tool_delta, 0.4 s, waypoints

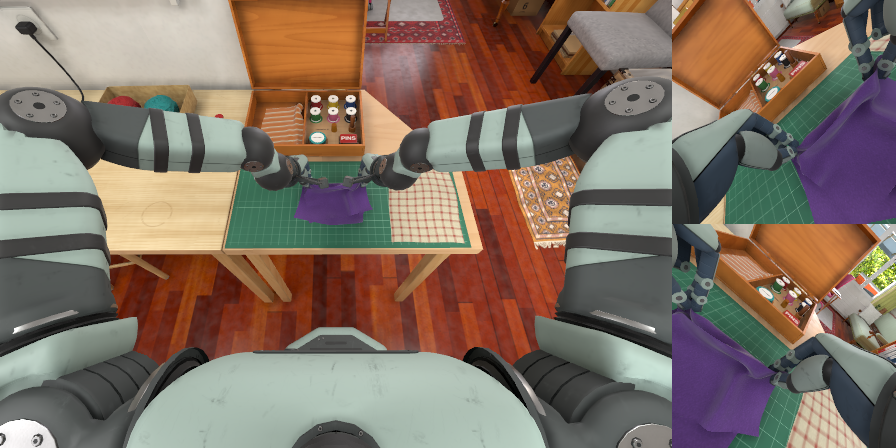R 66 563 418, -20 98 2, -1 -3 100, 0, tips 10 33 105, 21 40 105, 6 45 106, -9 36 48. L -74 565 415, 16 99 1, 0 1 -100, 0, tips 12 -37 103, 20 -43 106, 4 -44 103, -8 -36 47. Base. Head 0 62. Camera 1367, 0 89 46, 100 0 0

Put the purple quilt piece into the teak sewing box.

R496529520500500500500t504510497i497495498m499494497r500500500 L497471519500500500500t502487495i497511495m500504498r500500501 B500500500
